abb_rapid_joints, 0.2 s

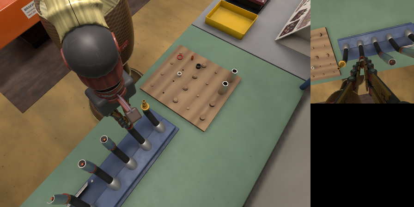R joints 34 14 31 88 0 47 159, 510 -317 201, -1 0 -100, -22 -97 0, 9. Torso joints 266. Camera 719 -423 711, -29 33 -90, 82 58 -5
MoveAbsJ [33.5,14.0,30.7,88.0,0.0,47.3,159.4], vmax, fine, tool0;
g_MoveTo 8.8;
Set_torso [265.8];

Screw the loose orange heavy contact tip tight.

MoveAbsJ [33.4,14.1,30.7,88.0,-0.3,47.4,162.0], vmax, fine, tool0;
g_MoveTo 23.8;
